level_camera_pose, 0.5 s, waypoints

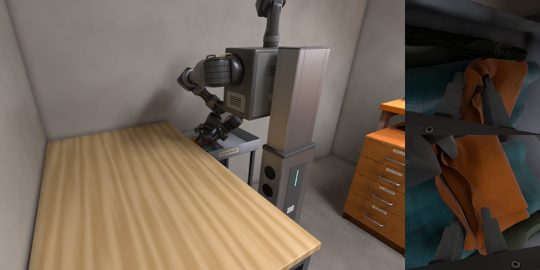R 56 600 1331, -68 71 21, -16 -42 89, 23. L -30 597 1284, -44 83 33, -30 -49 82, 24. Base. Camera 1320, 0 39 92, 100 0 0
R514650583432571521484458589023 L493649571456583533470451582024 B500500500

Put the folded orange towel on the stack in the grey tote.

R518649575435575512476465591028 L497648563459588526466459585027
